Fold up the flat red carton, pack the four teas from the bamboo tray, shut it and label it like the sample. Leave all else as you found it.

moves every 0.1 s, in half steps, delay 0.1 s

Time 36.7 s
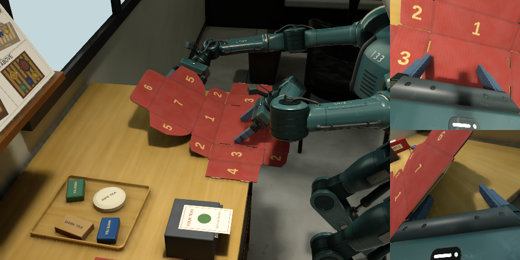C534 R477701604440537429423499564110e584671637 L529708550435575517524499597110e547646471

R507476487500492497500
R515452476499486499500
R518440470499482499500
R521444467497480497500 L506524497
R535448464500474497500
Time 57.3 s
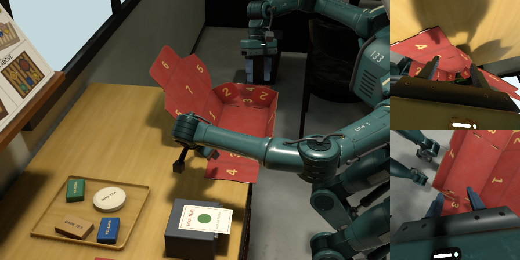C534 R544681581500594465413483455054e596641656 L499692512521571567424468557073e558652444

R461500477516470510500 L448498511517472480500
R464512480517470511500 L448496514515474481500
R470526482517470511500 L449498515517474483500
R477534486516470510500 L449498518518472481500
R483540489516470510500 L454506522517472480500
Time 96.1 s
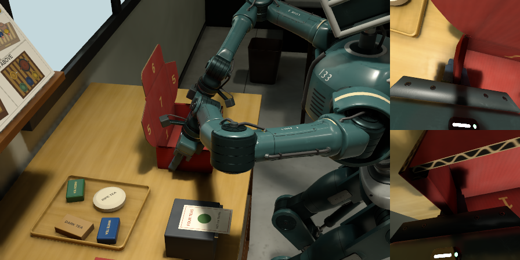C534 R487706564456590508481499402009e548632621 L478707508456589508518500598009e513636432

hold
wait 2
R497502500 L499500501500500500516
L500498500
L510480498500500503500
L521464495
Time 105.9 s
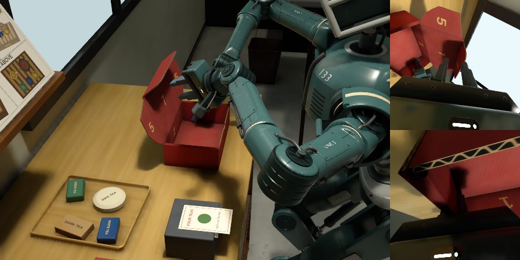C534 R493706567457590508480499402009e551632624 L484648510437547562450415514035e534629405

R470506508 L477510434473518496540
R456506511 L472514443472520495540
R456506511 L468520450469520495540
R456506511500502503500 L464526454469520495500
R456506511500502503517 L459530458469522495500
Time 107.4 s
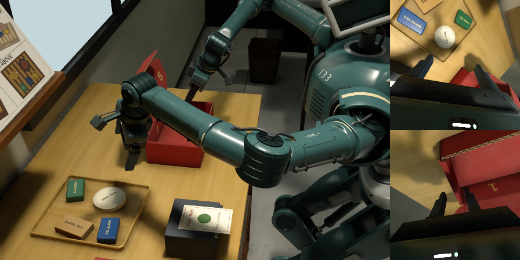C534 R489688569457590508474497403042e554625625 L450670477473593527473466590098e525629415

R507470507480530489500 L450536471470520496500
R504472510479530488500 L453536471469520498500
R504474510479530491500 L453534471470518499500
R506474511479530491500 L453534471472518498500
R503474514480530489500 L467524482480514498500
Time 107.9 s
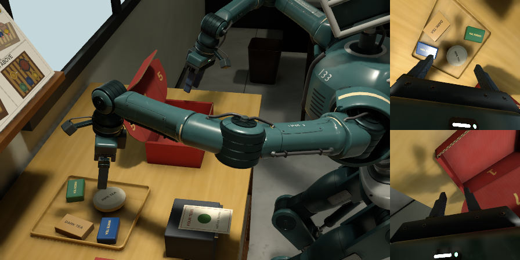C534 R491680571468595501448483416042e557623627 L437679469479598504491494599098e516630429

R502474516480530489500 L487510493
R502474516479530491500
R502474516479530491500
R502476518480530489500
R499476518480530489500
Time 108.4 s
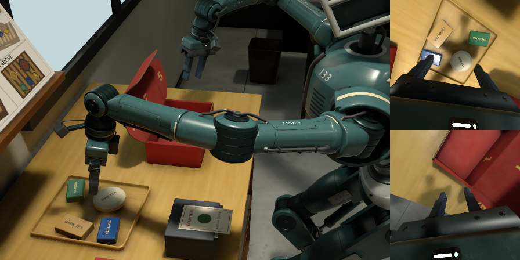C534 R492673575476596490427475436042e561624630 L434682467480598499495500600098e513631435

R499476518479530491500
R499478518479530491500
R498478520479530491500e516496510
R496478518480530489500
R493478519480530489500
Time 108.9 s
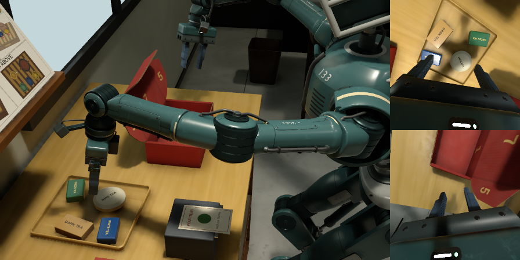C534 R491666581481595476409473468042e565624633 L434682467479598499495500600098e513631435

R492478517477530489500
R489480517477530489500
R485480516479530491500
R481482515479530491500
R479482513480532489500
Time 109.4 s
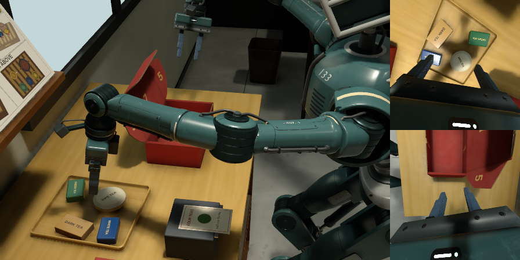C534 R488660585481591462402480500042e566625635 L434681467479598499495500600098e513631435

R476486510480530489500
R473488508479530491500
R472492506479530491500
R472494503480530492500
R470496499480530492500
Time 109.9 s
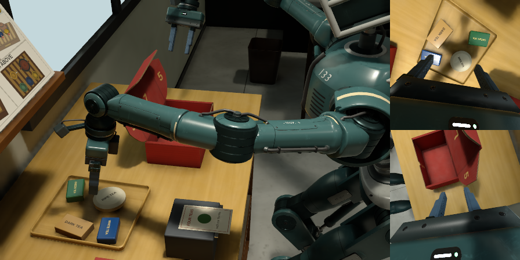C534 R481657588478584450405493531042e565627634 L434681467479598499495500600098e513631435

R469498501479530491500
R477500500486520492500
R492500500494508497500
hold
hold
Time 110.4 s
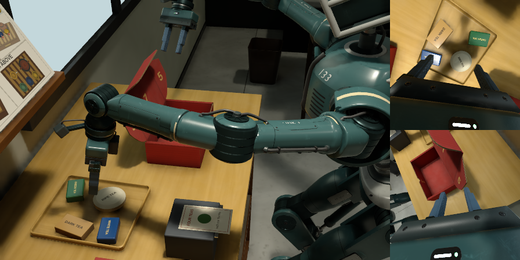C534 R476656588473579444412504548042e563628634 L434682467479598499495500600098e513631435

hold
hold
hold
R503498500
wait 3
L503522514498512493500
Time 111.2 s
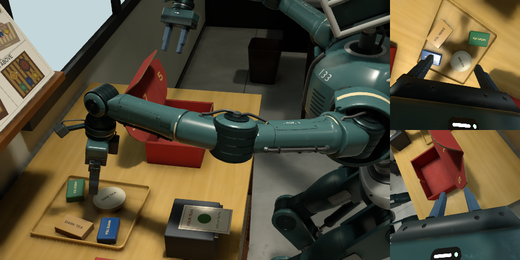C534 R477656588473579444412504548042e563628634 L434681467479598499495500600098e513631435

L508544530498524487500
L511554538498528484500
L512554534498526484500
L509564528498520487500
L506572520498512493500
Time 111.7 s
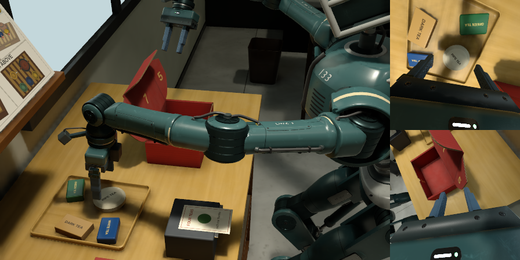C534 R477656588473579444412504548042e563628634 L436694475491600501516501599098e510636442

L503560511500506497500
L501540501
L500526500
L500520500
hold
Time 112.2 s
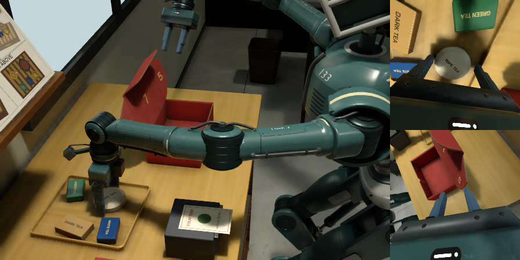C534 R477656588473579444412504548042e563628634 L437707477494600501520500598098e508643444

L500502500
L500500500500500500481
hold
hold
hold
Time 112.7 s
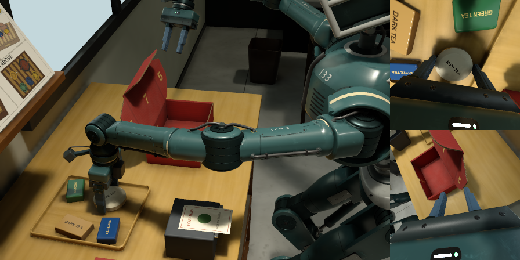C534 R477656588473579444412504548042e563628634 L437707477494600501520500598084e508644445

hold
hold
L500500500500500500495
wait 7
L501500499
hold
hold
hold
L500480500
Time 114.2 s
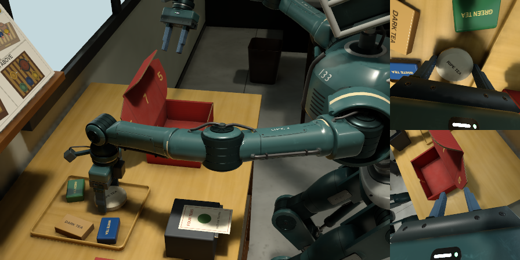C534 R477656588473579444412504548042e563628634 L437707477494600501520500598083e508644444

L503458500
R501500501 L514430503
L533416506e516446469
L561428511
L584454514
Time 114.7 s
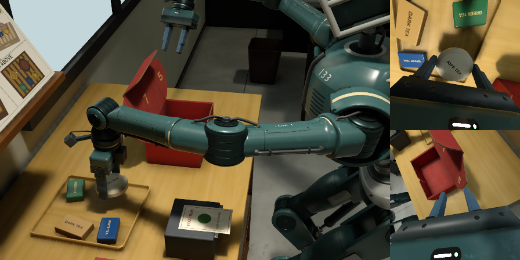C534 R477656588473579444412504548042e563628634 L439697477493600501520501598083e510636440

L598472516
L601480519501500499500
L600484529
L593486542e517482480
L572490566e500476514
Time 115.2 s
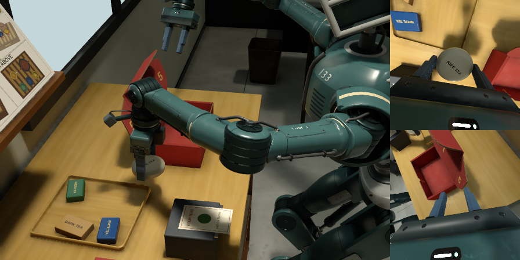C534 R477656588473579444412504548042e563628634 L463686482493600501520501598083e518629424

L549494588
L530500601
L521502606
L518502606
L515500606
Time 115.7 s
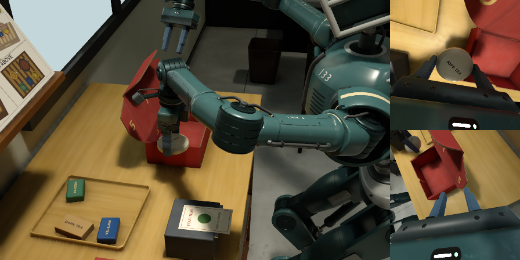C534 R477656588473579444412504548042e563628634 L479684505494600501520501598083e514625437

L515500606501500501500
L516502604e491494594
L516500604
L515498603
L516502604
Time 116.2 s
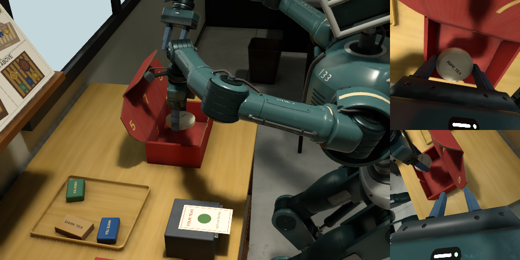C534 R477656588473579444412504548042e563628634 L483685534494600501520501598083e510624462

L515502597
L510500559
L502500518
hold
hold
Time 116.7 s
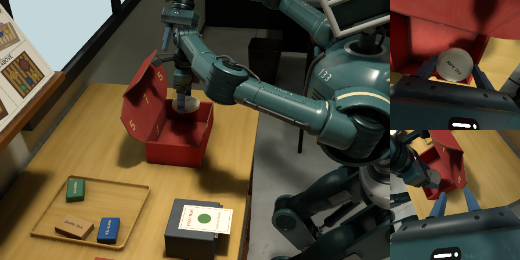C534 R477656588473579444412504548042e563628634 L487685554493600501520501598083e512626481

L500540497
L500580497
L498598496
L498590496
L500564497e496524504
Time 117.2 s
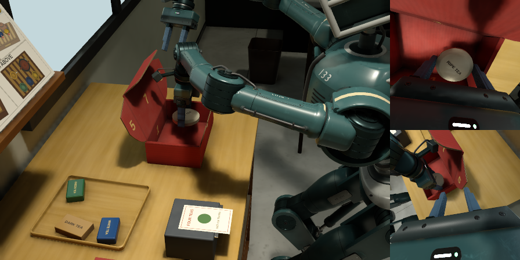C534 R477656588473579444412504548042e563628634 L486699553494600501520500598083e510633480

L500532500500500500510
L500510500500500500508
hold
L500500500
hold
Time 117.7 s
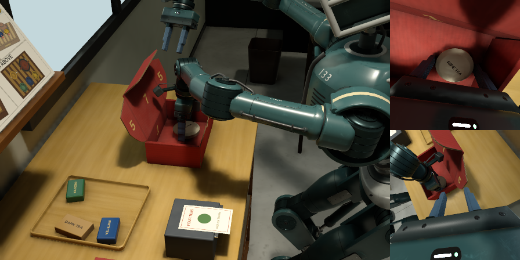C534 R477656588473579444412504548042e563628634 L486708552494600501520500598091e510637481

hold
L500456500
L500412497
L498398482
L495416462
L489444434
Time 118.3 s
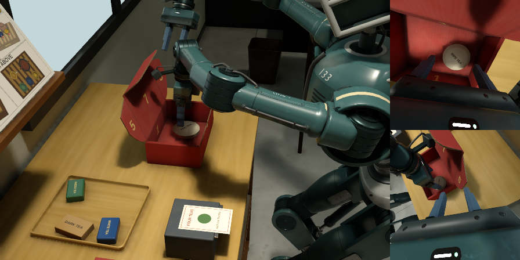C534 R477656588473579444412504548042e563628634 L486694551493600501520500598091e511629478

L484472410
L484488399
L484494399500498500500
L485496403500496500500e509492415
L485498408500492500500
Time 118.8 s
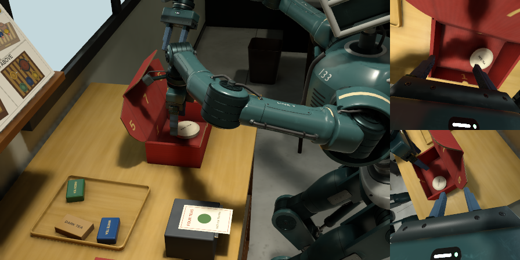C534 R477656588473579444412504548042e563628634 L482685525493600501519500598091e510625455

L487498421499480499500
L489496434499468499500
L490496441500464500500
L489498442500464500465
L486500442499462499500
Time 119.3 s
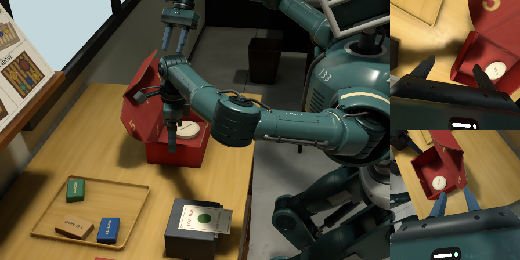C534 R477656588473579444412504548042e563629634 L479684505493600500495500600091e514624438

L483500442499462499500
L479502444500464500500e514494471
L475504445500464500500e511500474
L469506448500464500500e508504480
L466510451500464500500
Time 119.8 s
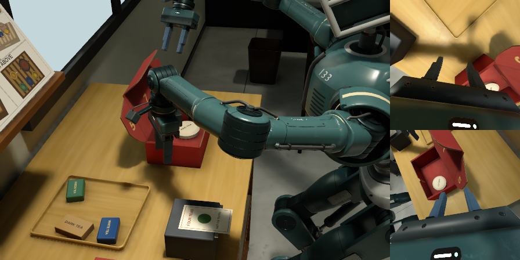C534 R477656588473579444412504548042e563628634 L473685490494600497461500592056e517624429

L465508453500464500500
L465508453499464501500
L464510454499464501500
L462510453500464500500
L462508453500464500500
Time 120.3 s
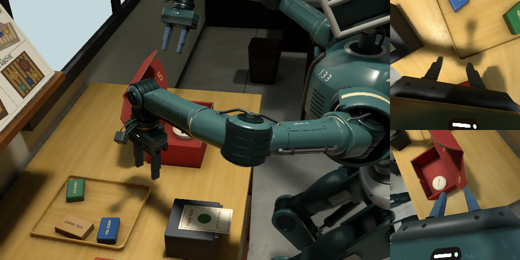C534 R477656588473579444412504548042e563629634 L463687477495600495432500573056e518626426

L465508453500464500500
L465508453500464500500
L462510453500464500500
L464508454500464500500
L464508454500464500500
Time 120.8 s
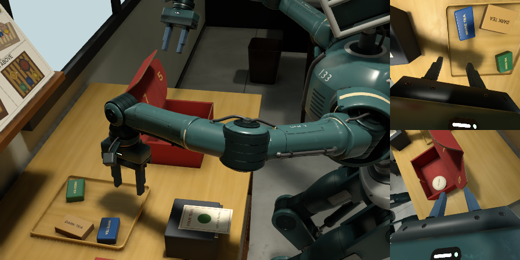C534 R477656588473579444412504548042e563628634 L454689465497600494413500549056e517629426

L464508454499466501500
L464510454499464501500
L465510453500464500500
L467508457500466500500
L480504472499480501500
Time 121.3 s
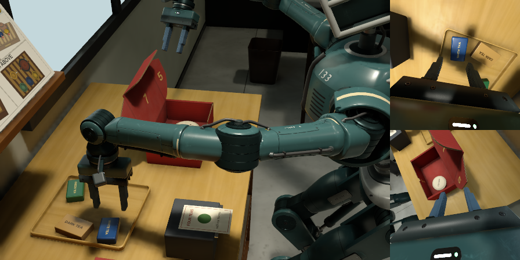C534 R477656588473579444412504548042e563628634 L444692453500600494401501516056e514633430

L494500492499494501500
L499500499
hold
hold
L501536501500498500500
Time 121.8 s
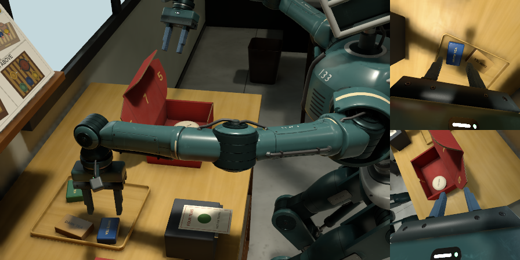C534 R477656588473579444412504548042e563628634 L441692449500600493400500507056e513634432

L501568501500496500500e496522499
L501564499
L500540500
L500526500
L500520500
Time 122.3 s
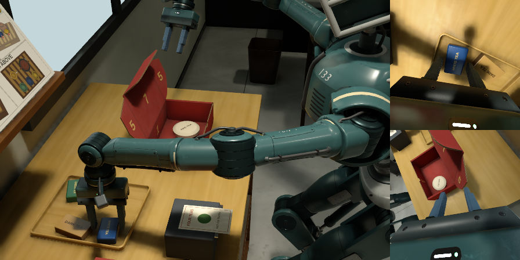C534 R477656588473579444412504548042e563628634 L441705449500600493400500505056e513638432

L500510500
hold
hold
L500500500500500500487
hold
hold
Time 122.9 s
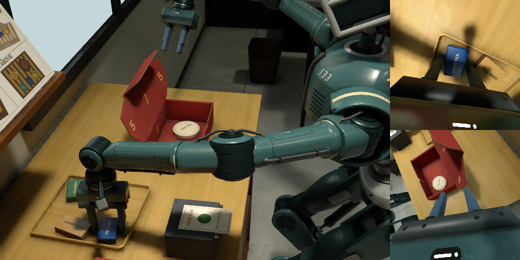C534 R477656588473579444412504548042e563628634 L441707449500600493400500505052e512640432

hold
hold
hold
L500480500
L500460500
L503442506500508500500
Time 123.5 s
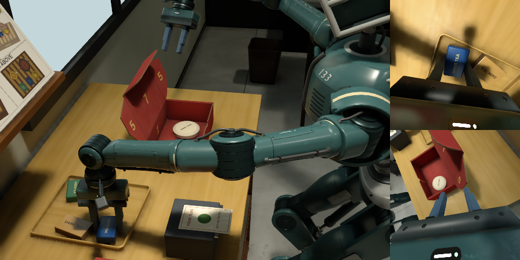C534 R477656588473579444412504548042e563628634 L441704449500600493400500505045e513639432

L507436510500518500500
L512446517500526500500
L517462522500532500500
L522474529500536500500
L523480531500538500500
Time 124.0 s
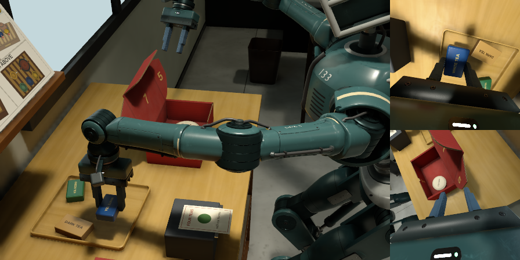C534 R477656588473579444412504548042e563628634 L444691454498600494404500527045e515632429

L526488533500536500500
L528492535500536500500
L528494535500536500500
L525494535500536500500
L525496535500536497500e506486500
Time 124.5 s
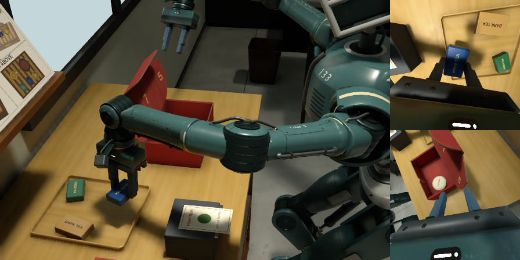C534 R477656588473579444412504548042e563628634 L451688462496600494417500555045e517629425

L528496535500536497500e506486500
L526494536500536500500e504496496
L526494536500536500500e503498497
L526496533500536500500e501496499
L528496535500536500500e501496499
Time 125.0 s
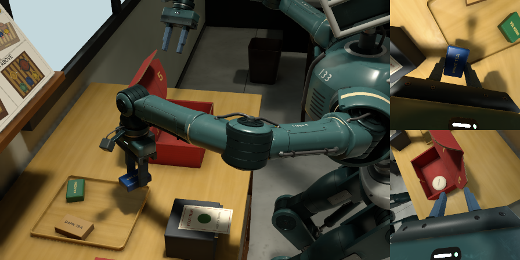C534 R477656588473579444412504548042e563628634 L459687472495600496443500582045e518627425

L528494535500536500500e500494503
L526494536501536499500
L525494535501536499500
L526496533500534500500
L528496535500536500500
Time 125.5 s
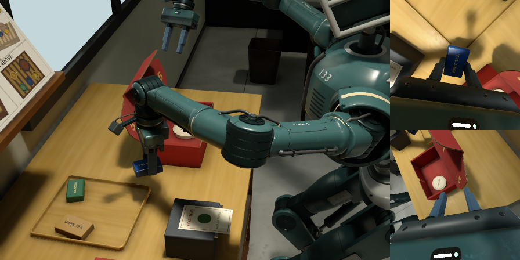C534 R477656588473579444412504548042e563629634 L466685482494600498475500597045e519626425

L526494536500536500500
L525496538500536500500
L523496539500536500500
L522496541500534500500
L522498549500530500500
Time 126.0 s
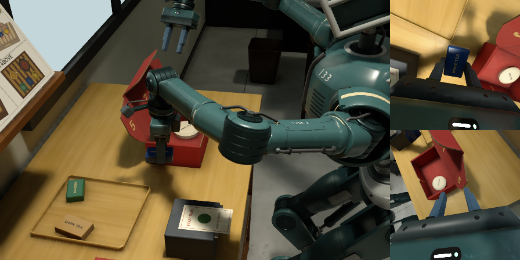C534 R477656588473579444412504548042e563628634 L473685491493600500505500600045e518626428

L524498570500518500500e484488546
L525498590e480484564
L521500600e478490578
L518502603e479496585
L515504603e484498589
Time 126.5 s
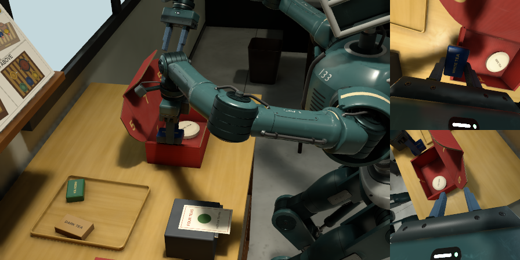C534 R477656588473579444412504548042e563628634 L479684514493600501520500598045e513623442

L515502594
L508500558
L502500518
hold
hold
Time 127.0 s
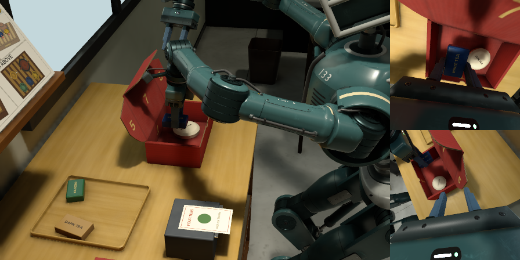C534 R477656588473579444412504548042e563628634 L482685530493600501519500598045e510623459

L497540500
L493580502
L490596502
L493586502
L497560500
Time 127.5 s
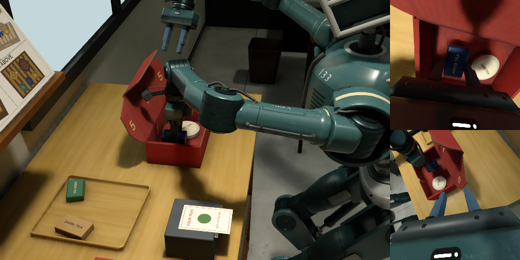C534 R477656588473579444412504548042e563628634 L481699530494600501519500598045e508630459

L499532499500500500509
L499512499
hold
hold
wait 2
L502454504e506470503
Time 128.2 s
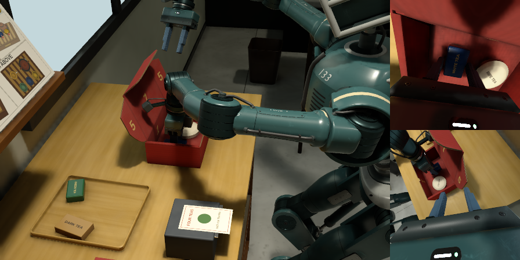C534 R477656588473579444412504548042e563628634 L480707530494600501519500598054e507635460

L502410504
L501394493
L501410473
L496440441
L492470412
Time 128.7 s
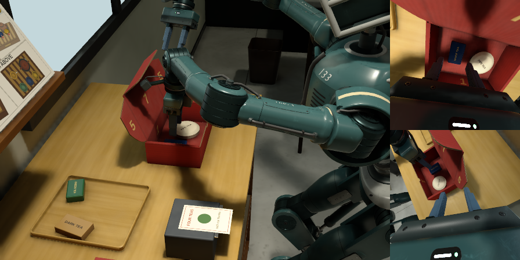C534 R477656588473579444412504548042e563628634 L480688528493600501519500598054e510625457

L492490398
L492498395e523500409
L492500395e529502412
L492502395500498503528e535504414
L491502394499494510500
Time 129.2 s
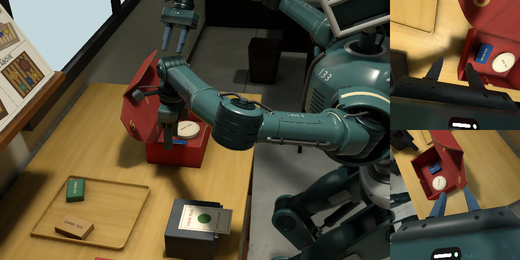C534 R477656588473579444412504548042e563628634 L478683502493600501519500598054e516624433

L489500396499490516500
L470502407500488517500
L446508426500488517500
L419512464499488518500
L401512499499488518500
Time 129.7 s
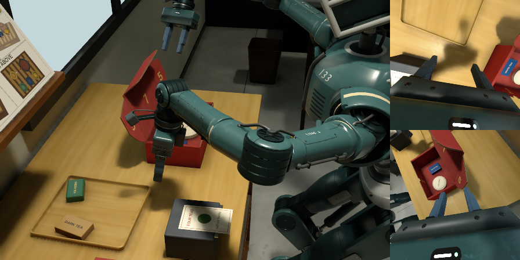C534 R477656588473579444412504548042e563628634 L471684476480598501511501599082e526628414

L393512519499488518500e462500555
L392514524500486520500e460502562
L392514524499486521500
L394514523499488521500
L394512523500488520500
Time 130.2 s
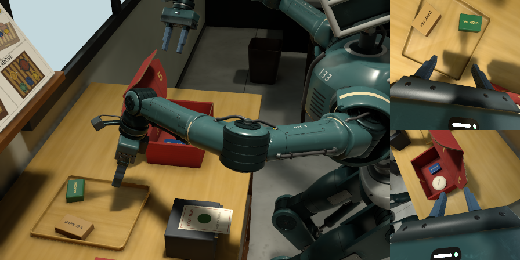C534 R477656588473579444412504548042e563628634 L445688478465594498500502600082e516630428

L393512525502488521500
L393514525502488521500
L402512525500490520500
L440508517
L478502509500498506500
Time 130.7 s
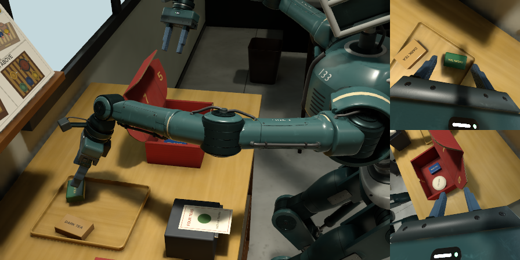C534 R477656588473579444412504548042e563628634 L414692484448585493487501599082e508638450

hold
hold
hold
hold
L500530503500502500500
